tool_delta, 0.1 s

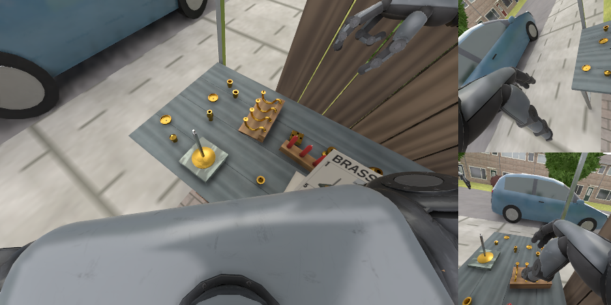R 271 211 336, -52 84 -18, -63 -23 74, 59, tips 17 9 124, 27 85 125, 6 83 125, -13 40 67. L -533 181 165, 0 100 0, 13 0 -99, 96, tips 17 13 122, 29 -106 123, 6 -107 125, -18 -107 121. Base. Head -8 65. Camera 589, 0 90 43, 100 0 0

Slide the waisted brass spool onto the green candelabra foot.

R467451502509501498494t500504500i500497500m500499500r500501499 L501500499500500500500 B500500500
